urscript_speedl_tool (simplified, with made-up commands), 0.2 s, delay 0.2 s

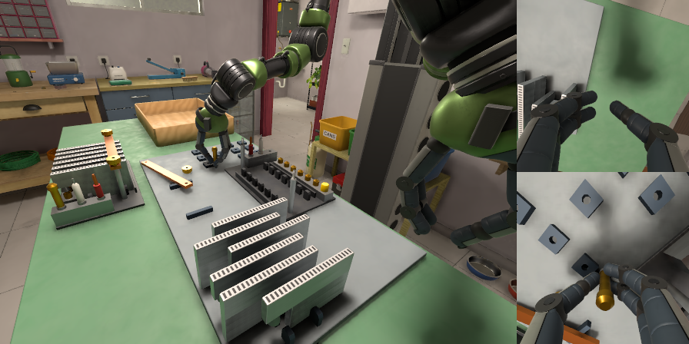R -123 306 645, 0 100 0, 99 0 -13, 3, tips 0 -11 146, 12 9 146, -12 7 148. L 205 169 201, 0 100 0, 66 0 -75, 16, tips 0 17 145, 12 -16 146, -12 -16 146. Base. Camera 348, 1 47 88, 100 -2 0

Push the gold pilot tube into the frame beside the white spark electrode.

right: speedl(in_tool([0.004, 0.004, -0.100, 0.00, 0.00, 0.00]), a=5)
right: rq_move(255)
right: set_thumb([0.000, -0.006, 0.006])
right: set_index([0.000, 0.000, 0.000])
right: set_middle([0.000, -0.001, -0.005])
left: speedl(in_tool([0.000, 0.000, 0.000, 0.00, 0.00, 0.00]), a=5)
left: rq_move(222)
left: set_thumb([0.000, 0.000, 0.000])
left: set_index([0.000, 0.000, 0.000])
left: set_middle([0.000, 0.000, 0.000])
set_base([0.000, 0.000, 0.00])
